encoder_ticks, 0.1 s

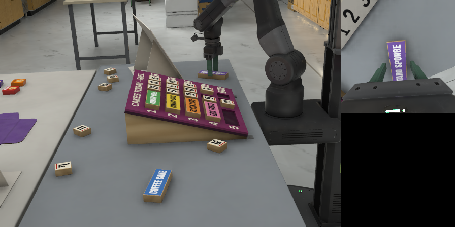R joints 41 27 105 0 48 163, 310 -303 832, 0 0 -100, -40 -92 0, 66. Torso joints 346. Base. Camera 461 1640 1424, 2 -93 -38, -100 0 -5
2513,2356,3238,2048,2599,3900,66,346,0,0,2048

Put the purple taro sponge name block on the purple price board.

2514,2367,3244,2048,2581,3899,66,346,0,0,2048
